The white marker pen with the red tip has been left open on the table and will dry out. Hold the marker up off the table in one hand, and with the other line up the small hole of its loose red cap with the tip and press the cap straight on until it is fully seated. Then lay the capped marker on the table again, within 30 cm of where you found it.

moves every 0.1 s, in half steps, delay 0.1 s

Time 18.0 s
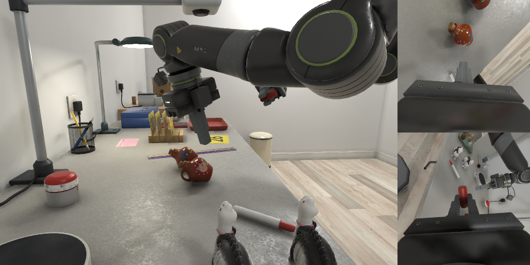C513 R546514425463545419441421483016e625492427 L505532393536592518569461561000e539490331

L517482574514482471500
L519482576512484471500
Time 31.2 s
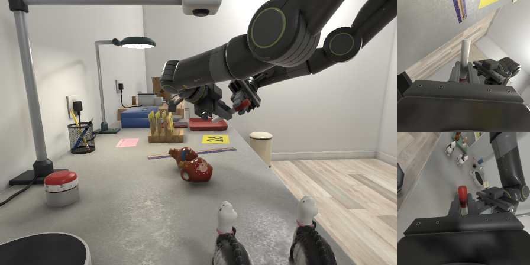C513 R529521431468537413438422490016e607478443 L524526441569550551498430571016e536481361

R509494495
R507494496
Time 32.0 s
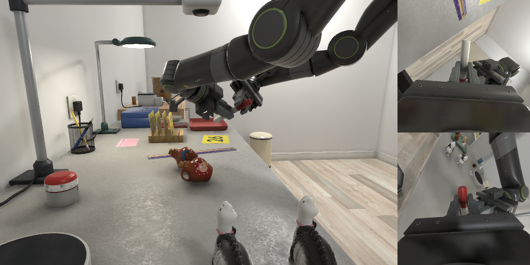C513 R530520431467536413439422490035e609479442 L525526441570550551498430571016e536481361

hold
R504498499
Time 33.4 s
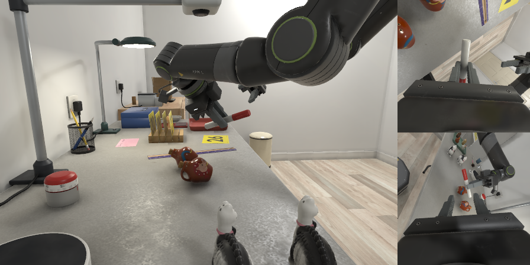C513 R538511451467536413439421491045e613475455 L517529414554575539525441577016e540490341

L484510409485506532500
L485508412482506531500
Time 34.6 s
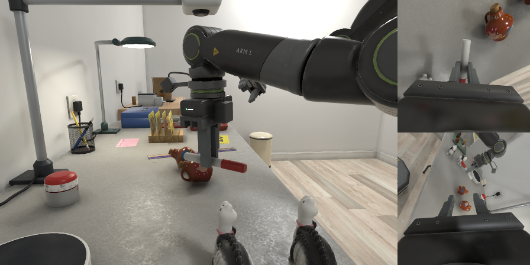C513 R538511451467536413439421491045e613475455 L505544369501600501558499581016e557497318

L501578496499500503500
L502564499
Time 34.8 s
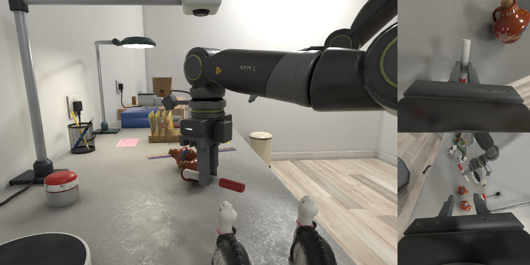C513 R538511451467536413439421490045e613475455 L504554369501600500559500581016e558497319

L504546501501500502500
L504528499
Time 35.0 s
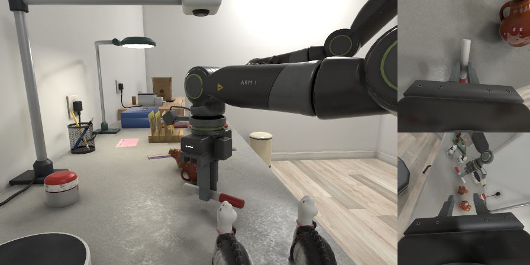C513 R538511451467536413439421491045e613475455 L505560369500600500559500581016e559497320

L502516499
L502508499
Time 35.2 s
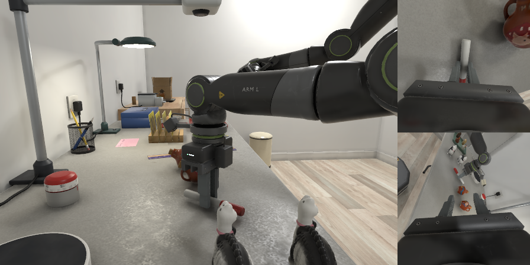C513 R538511451467536413439421491045e613475455 L505561369500600500559500581016e560497320

L502502499500500500520
hold
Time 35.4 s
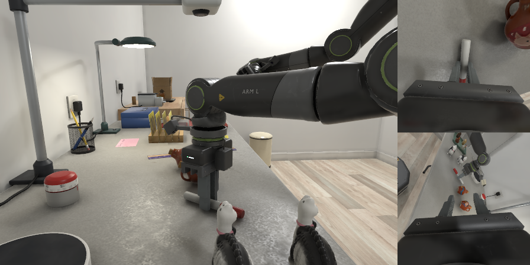C513 R538511451467536413439421491045e613475455 L505562369500600500559500581016e560497320

hold
hold
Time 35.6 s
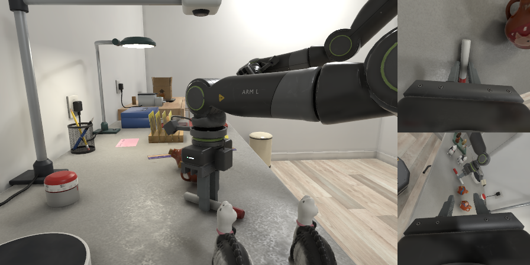C513 R538511451467536413439421491045e613475455 L505562369500600500559500581034e560497320

hold
hold
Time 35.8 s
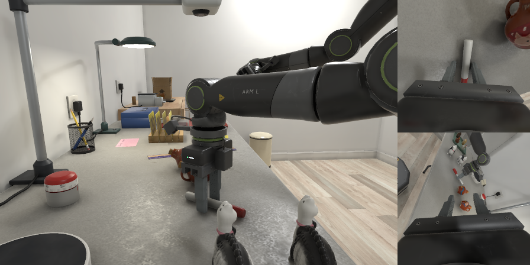C513 R538511451467536413439421491045e613475455 L505562369500600500559500581036e560497320

hold
L502490499
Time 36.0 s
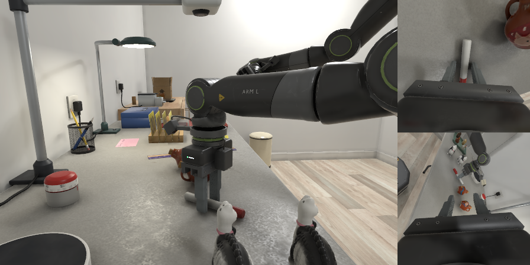C513 R538511451467536413439421491045e613475455 L505562369500600500559500581036e560497320

L502478499
L502456499
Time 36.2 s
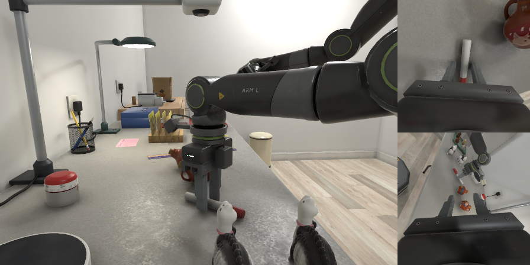C513 R538511451467536413439421491045e613475455 L505558369500600500559500581036e559497320

L500434500
L500418500
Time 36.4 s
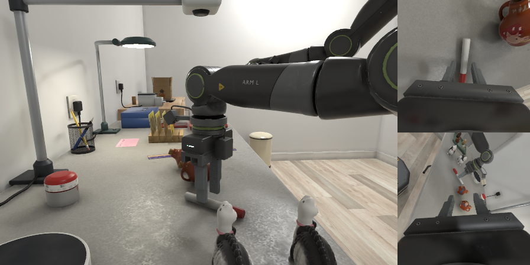C513 R538511451467536413439421491045e613475455 L504553369500600500559500581036e559497319

L502414499
L504430499
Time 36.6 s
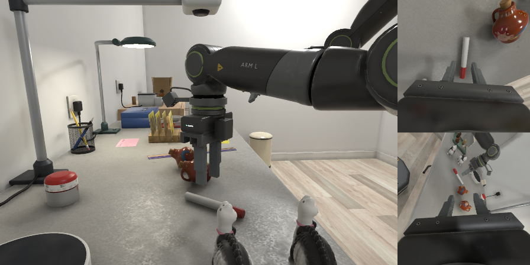C513 R538511451467536413439421491045e613475455 L504543369500600500559500581036e557497318

L504454499
L502478499
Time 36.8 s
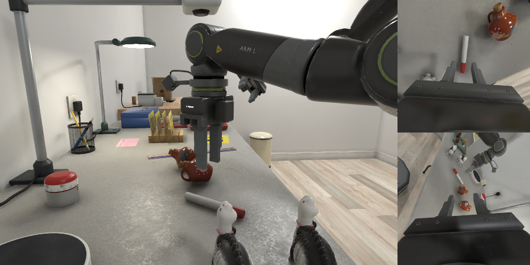C513 R538511451467536413439421491045e613475455 L505537369500600500559500581036e556496317

L502492499
hold
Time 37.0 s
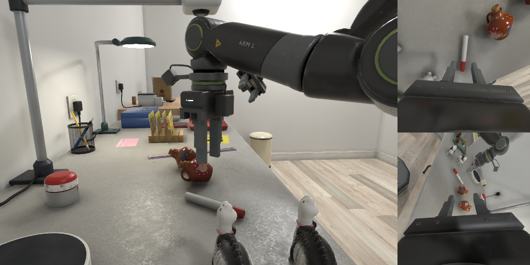C513 R538511451467536413439421491045e613475455 L505537369500600500559500581036e555496317

hold
hold
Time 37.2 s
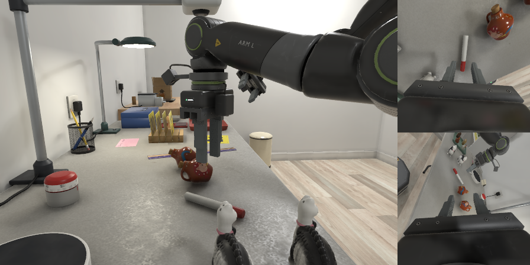C513 R538511451467536413439421491045e613475455 L505537369500600500559500581036e555496317

hold
hold
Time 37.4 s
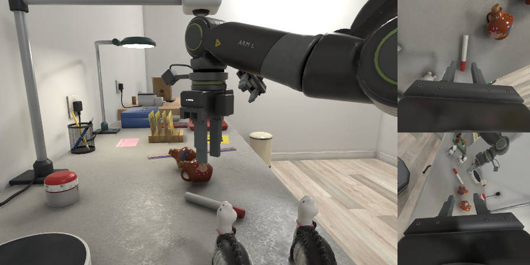C513 R538511451467536413439421491045e613475455 L505537369500600500559500581036e555496317

hold
hold
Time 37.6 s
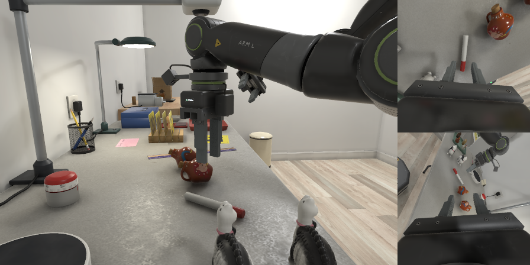C513 R538511451467536413439421491045e613475455 L505537369500600500559500581036e555496317

hold
hold
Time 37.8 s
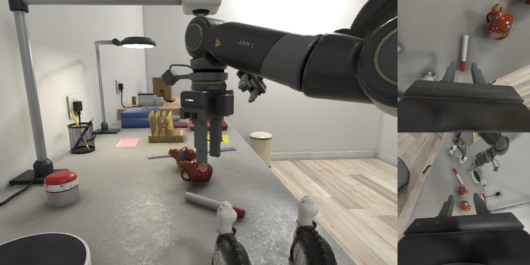C513 R538511451467536413439421491045e613475455 L505537369500600500559500581036e555496317

hold
hold
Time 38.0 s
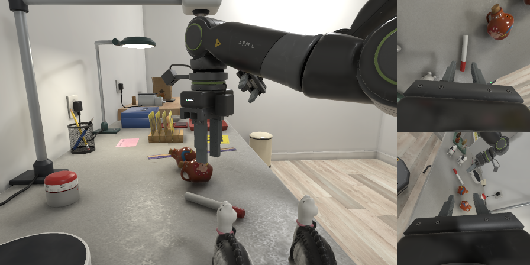C513 R538511451467536413439421491045e613475455 L505537369500600500559500581036e555496317

hold
hold
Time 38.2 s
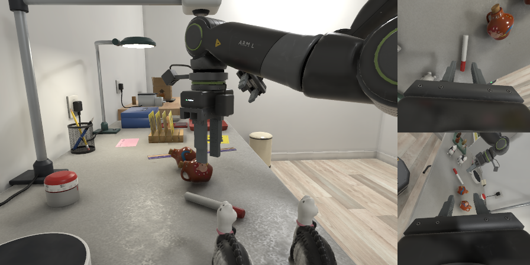C513 R538511451467536413439421491045e613475455 L505537369500600500559500581036e555496317

hold
hold
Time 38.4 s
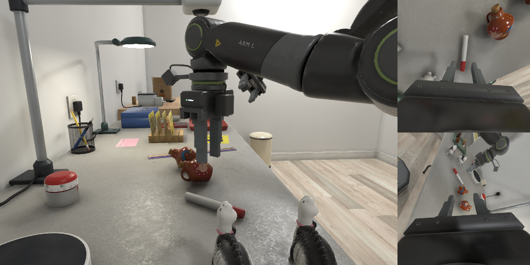C513 R538511451467536413439421491045e613475455 L505537369500600500559500581036e555496317

hold
hold
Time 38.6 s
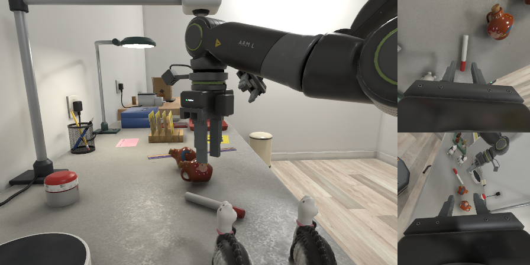C513 R538511451467536413439421491045e613475455 L505537369500600500559500581036e555496317

hold
hold
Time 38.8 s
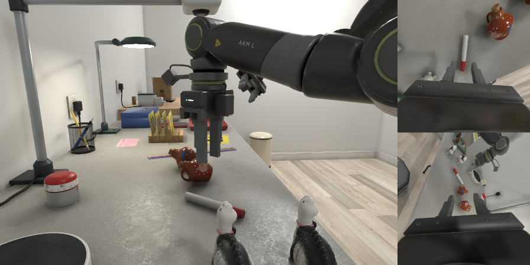C513 R538511451467536413439421491045e613475455 L505537369500600500559500581036e555496317

done
